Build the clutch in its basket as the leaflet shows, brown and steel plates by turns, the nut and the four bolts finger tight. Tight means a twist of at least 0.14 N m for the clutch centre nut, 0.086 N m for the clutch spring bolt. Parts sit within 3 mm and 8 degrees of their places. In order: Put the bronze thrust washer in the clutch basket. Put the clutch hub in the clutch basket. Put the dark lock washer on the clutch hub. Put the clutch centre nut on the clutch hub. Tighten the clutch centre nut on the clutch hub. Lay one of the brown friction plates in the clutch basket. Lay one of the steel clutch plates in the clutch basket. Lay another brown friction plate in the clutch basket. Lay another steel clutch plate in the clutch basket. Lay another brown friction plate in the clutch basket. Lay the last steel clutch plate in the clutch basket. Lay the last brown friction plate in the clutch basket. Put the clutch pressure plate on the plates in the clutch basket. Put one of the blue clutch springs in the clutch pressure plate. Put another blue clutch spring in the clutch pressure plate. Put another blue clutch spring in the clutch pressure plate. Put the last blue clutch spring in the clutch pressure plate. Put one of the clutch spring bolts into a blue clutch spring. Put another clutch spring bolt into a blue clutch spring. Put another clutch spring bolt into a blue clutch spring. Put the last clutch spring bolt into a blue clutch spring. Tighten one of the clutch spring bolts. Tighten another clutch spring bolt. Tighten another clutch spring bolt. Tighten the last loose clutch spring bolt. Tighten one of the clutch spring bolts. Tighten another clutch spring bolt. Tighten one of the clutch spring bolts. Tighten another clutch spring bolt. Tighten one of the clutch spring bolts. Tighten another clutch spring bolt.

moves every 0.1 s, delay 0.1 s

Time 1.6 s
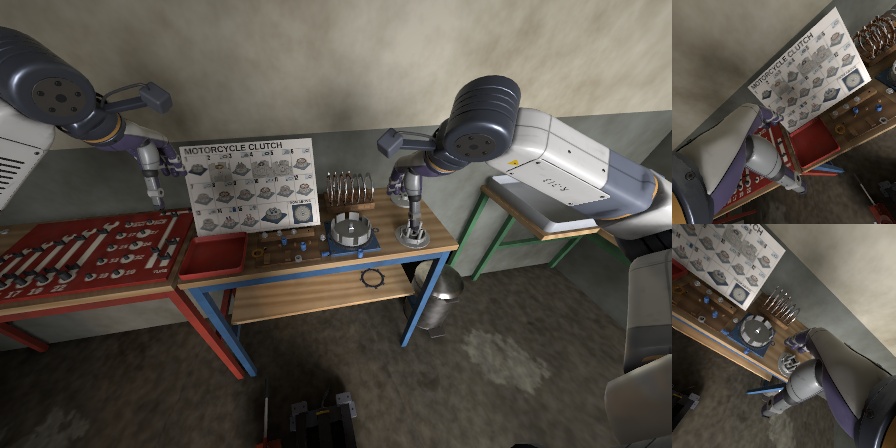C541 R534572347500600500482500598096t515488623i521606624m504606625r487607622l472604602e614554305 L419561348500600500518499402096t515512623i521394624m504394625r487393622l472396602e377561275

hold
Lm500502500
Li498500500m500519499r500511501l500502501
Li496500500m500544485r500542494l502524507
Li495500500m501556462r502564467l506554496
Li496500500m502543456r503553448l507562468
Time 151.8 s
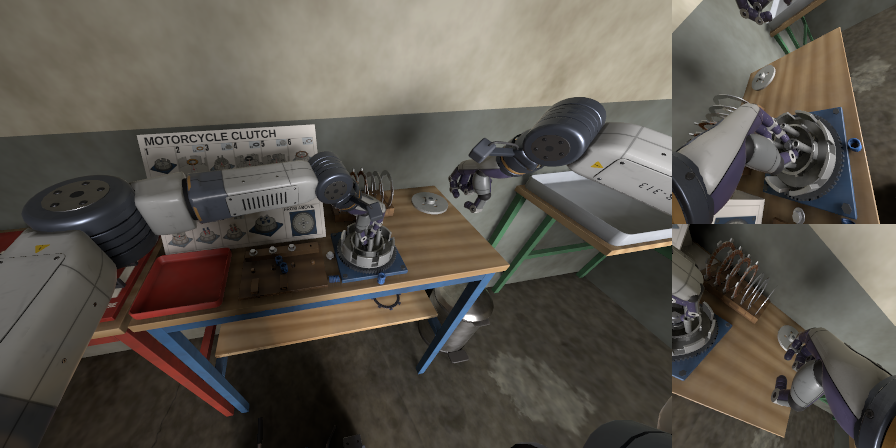C541 R571579359500600500482500598015t517526606i518568608m506543574r491540566l479539559e633547277 L520602356500600500422500437008t520470624i515439625m507455563r490457556l478458551e425549306

Lt500502500
Lt499502500m500500502r500501501l500501501
Lt498501500i500499500m500499504r500501504
Lt497501500i500499500m500501504l501502505
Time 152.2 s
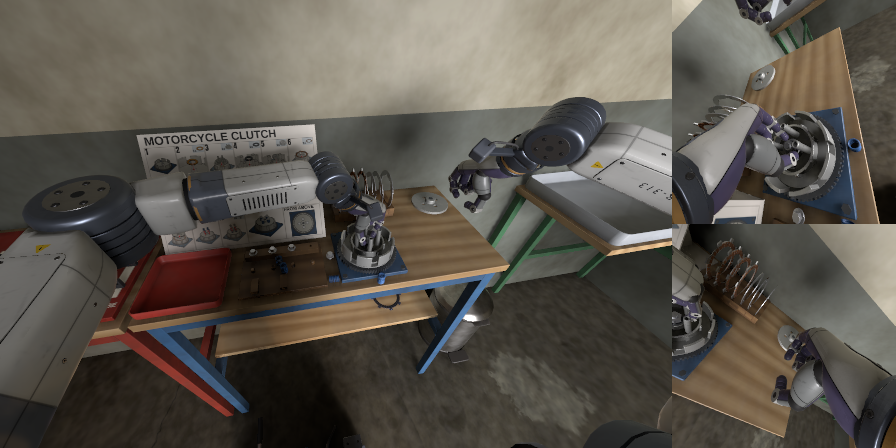C541 R571579359500600500482500598015t517526606i518568608m506543574r491540566l479539559e633547277 L520602356500600500422500437013t519473624i515435626m507455565r490458557l478459551e425549306

Lt497500500m499501507r500501507l501501504
Lr500501505l501501506
Lm499499504r500501505
Lt499500500m500500502r500500502l500501504
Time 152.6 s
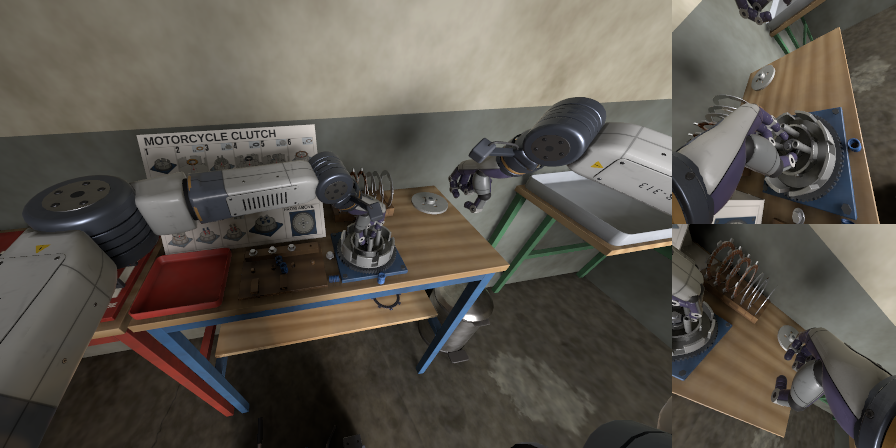C541 R571579359500600500482500598015t517526606i518568608m506543574r491540566l479539559e633547277 L520602356500600500422500437013t516473624i516434626m506456571r490459564l479460557e425549306

Li499500500m500500502r500500502l500500502
Ll500500501
Lm500500502
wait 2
L500500500500495500500
L499500500500488500500
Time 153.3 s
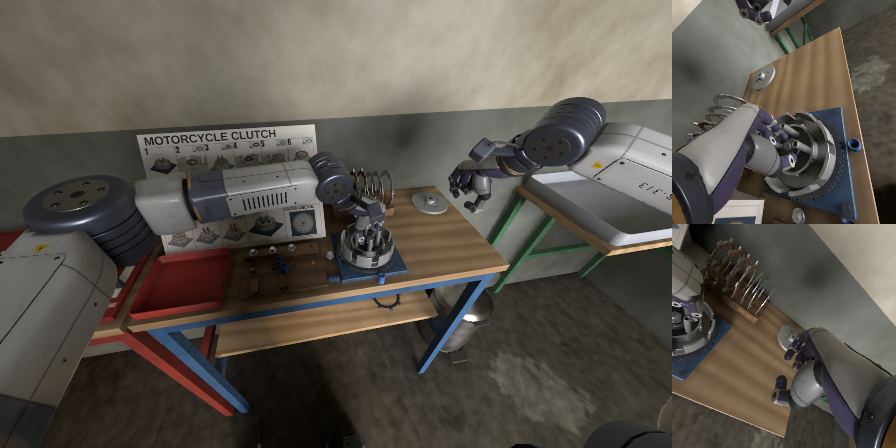C541 R571579359500600500482500598015t517526606i518568608m506543574r491540566l479539559e633547277 L520602356500600500423500437013t516473624i515433626m506456574r490459566l478461559e425549306

L500500499500479501500e507485500
L500500499500473501500
L501500500500476500500
L500500501500482500500
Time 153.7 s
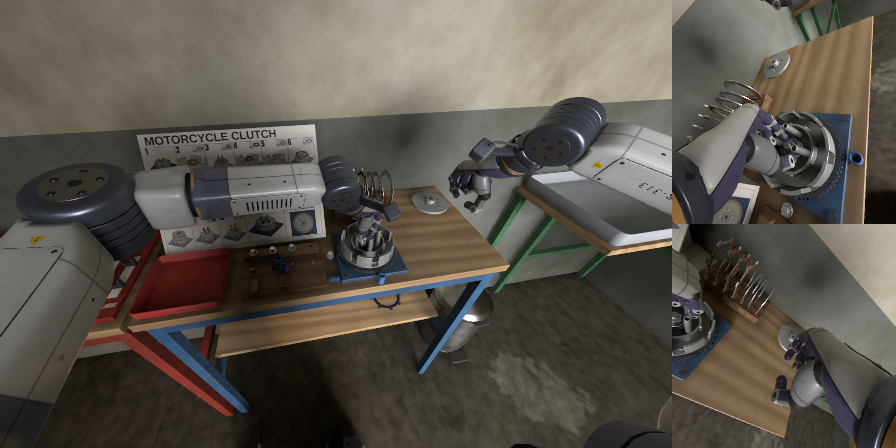C541 R571579359500600500482500598015t517526606i518568608m506543574r491540566l479539559e633547277 L519602356500600500446500416013t515473624i515433626m506456574r490459566l478461559e428544307

L499500501500491500500
hold
hold
hold
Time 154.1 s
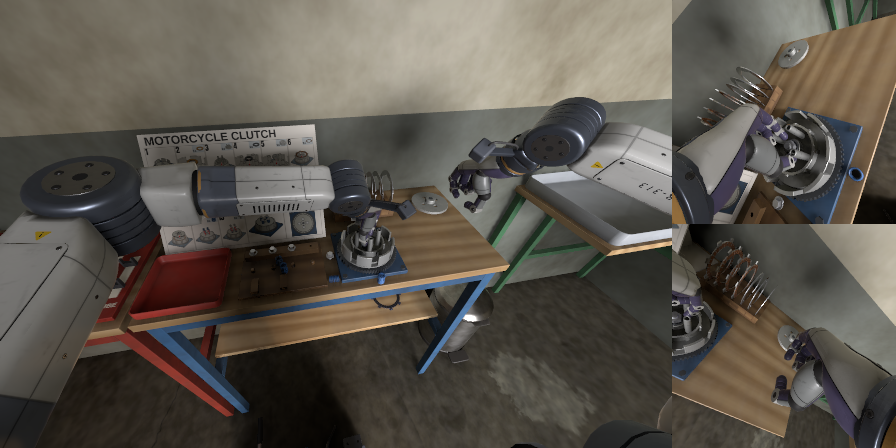C541 R571579359500600500482500598015t517526606i518568608m506543574r491540566l479539559e633547277 L519602356500600500456500410013t515473624i515433626m506456574r490459566l478461559e430543307

L501501499t500496500i501506500
hold
Li501506500
Lt500501500i500502499
Lt501489497i502514496m500500499r500500499l501500499
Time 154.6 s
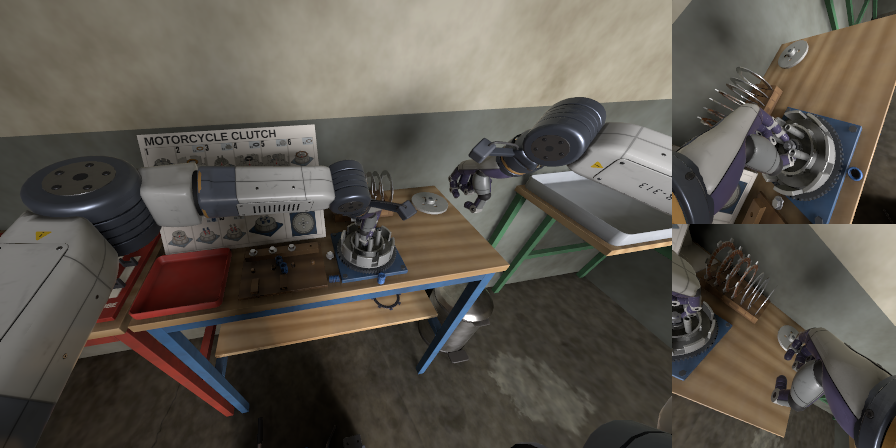C541 R571579359500600500482500598015t517526606i518568608m506543574r491540566l479539559e633547277 L519602356500600500456500410009t515471624i516437626m506456574r490459566l478461559e430543307

Lt502476491i504525489m500500497r500500497l501500497
Lt504468486i506532484
L500500499500501500500m500500497r500500497
L500500499500509500500t505469487i503530485m500500497r500500497l500500498
L500500500500517500500m500500497l501500498
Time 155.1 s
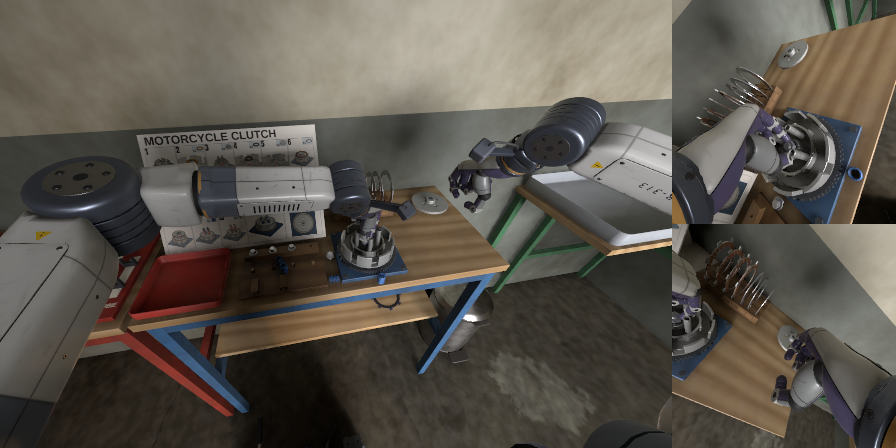C541 R571579359500600500482500598015t517526606i518568608m506543574r491540566l479539559e633547277 L520602356500600500455500411005t514468623i517440625m506456571r490460563l479461557e430543307

L499500500500518500500m500500497r500500497l501499498e492504499
L499500500500514500500m500500497r500500497l500499498
L500500500500508500500
Lm500500497r500499497l500500498
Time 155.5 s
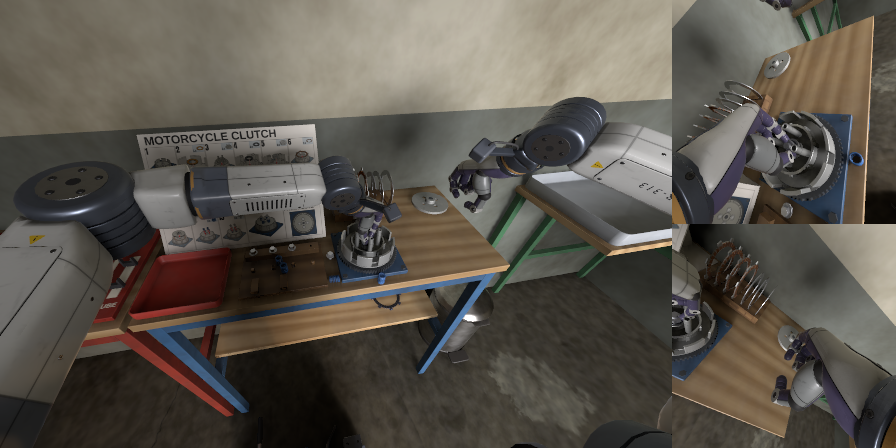C541 R571579359500600500482500598015t517526606i518568608m506543574r491540566l479539559e633547277 L520602356500600500436500423005t517468624i516440625m506456568r490460560l479460554e427545306

hold
Lm500500497l500499498
hold
Lt501470486m500499498r499499499
hold
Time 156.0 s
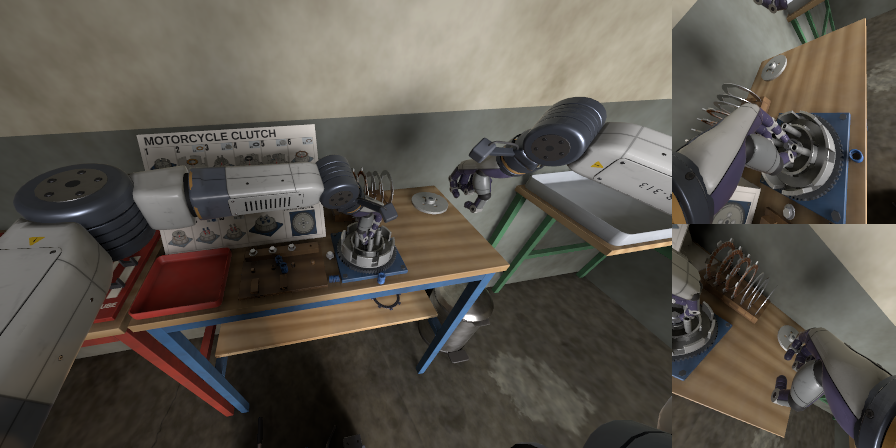C541 R571579359500600500482500598015t517526606i518568608m506543574r491540566l479539559e633547277 L519602356500600500434500425005t517468624i516440625m506455563r490459557l478459551e426546306

hold
L500500500500505500500
L501500500500510500500
L501500500500512500500
L501500500500511500500
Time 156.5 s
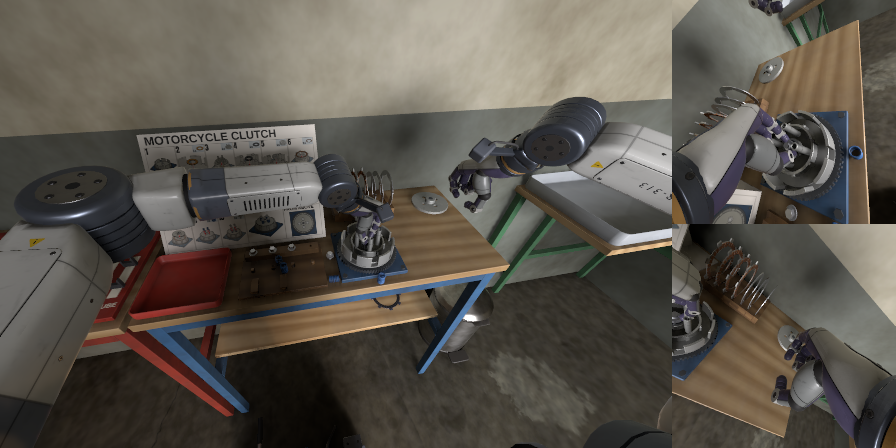C541 R571579359500600500482500598015t517526606i518568608m506543574r491540566l479539559e633547277 L519602356500600500429500429005t518467623i516440625m506455563r490458556l478459551e426547306

L501500500500507500500
L501500499500503500500t498471487i506531484r500499499
hold
hold
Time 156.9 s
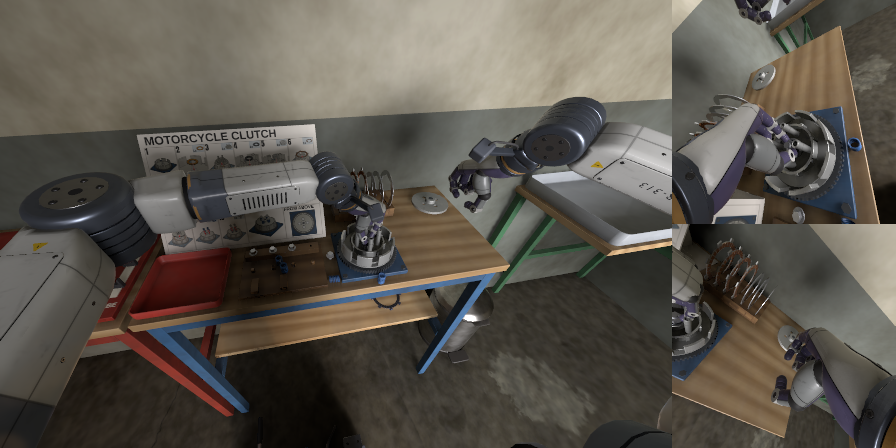C541 R571579359500600500482500598015t517526606i518568608m506543574r491540566l479539559e633547277 L519602356500600500422500437005t519467623i516440625m506455563r490458556l478459551e425548306

hold
Lt498485495i503517494
Lt500501500i500501500
Lt500502500i500498500
Lt500504500i500496500
Lt500503500i500496500
L500500500i500497500
